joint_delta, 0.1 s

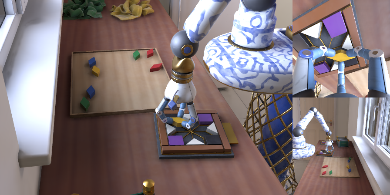R joints -63 45 -31 118 49 30 55, 378 245 41, 0 1 -100, 51 -86 -1, 31, tips 0 -25 132, 20 11 132, -20 11 132. Torso joints 567. Base. Camera 640 1050 667, -17 -82 -54, -98 18 3

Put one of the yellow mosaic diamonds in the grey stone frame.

R509511510497510491495486t500502499i496500498m504498498 B500500500
